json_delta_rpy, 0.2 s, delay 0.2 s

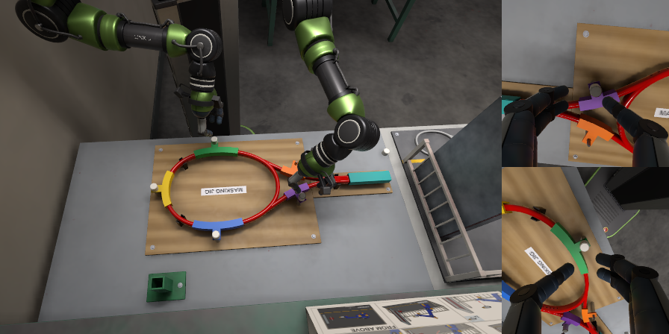R 239 -80 139, 3 9 -100, -76 65 4, 30, tips 0 -24 145, 12 23 146, -12 23 147. L 509 108 94, 13 0 -99, -31 -95 -4, 46, tips 0 32 146, 12 -31 147, -12 -31 147. Base. Camera 731 -178 825, -42 19 -89, 38 92 2

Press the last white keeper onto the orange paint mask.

{"right": {"position": {"x": 0.1, "y": 0.5, "z": 0.0}}, "left": {"position": {"x": -6.4, "y": 50.1, "z": -8.3}, "rotation": {"roll": 0.3, "pitch": -0.5, "yaw": 15.1}, "grip": 0.38}}
